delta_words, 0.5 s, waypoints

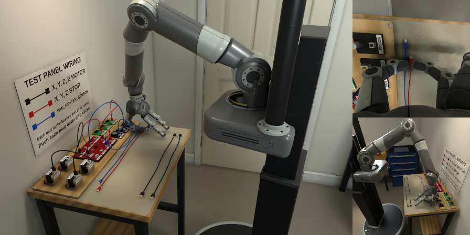R -181 680 1201, 5 100 7, 97 -3 -26, 9, tips 0 -17 158, 30 125 157, 0 15 160, -30 125 157. Base. Camera 694, 0 45 89, 100 1 0

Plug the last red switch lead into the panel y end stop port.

R right 17 down 6 near 4 tipaway 0 open 1t500500500i500500500m500500500r500500500 B500500500
